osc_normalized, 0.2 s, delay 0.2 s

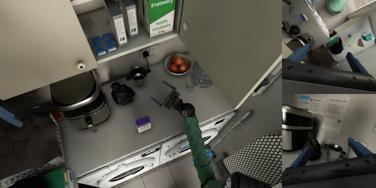R 540 -665 1151, 95 -30 7, -30 -84 45, 110. L 638 -73 1791, 0 0 -100, 0 100 0, 110. Camera 350 -118 2088, 26 -45 -86, -92 -39 -7

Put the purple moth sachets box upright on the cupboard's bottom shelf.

[-0.017, 0.046, -0.089, 0.114, 0.069, 0.198, -1.00, 0.000, 0.000, 0.000, 0.000, 0.000, 0.000, -1.00]
